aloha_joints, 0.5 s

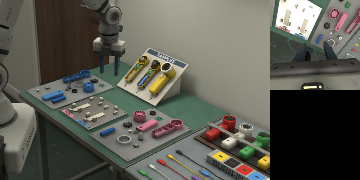R joints 56 20 116 0 44 -39, 317 -376 234, 0 0 -100, -30 -95 0, 47. Torso joints 550. Base. Camera -1230 -451 942, 89 -1 -45, 0 -100 2
[0.972, 0.346, 2.028, 0.006, 0.767, -0.675, 0.42, 0.550, 0.000, 0.000, 0.000]

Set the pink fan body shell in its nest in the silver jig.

[1.110, 0.619, 1.804, 0.007, 0.720, -0.577, 0.42, 0.550, 0.000, 0.000, 0.000]
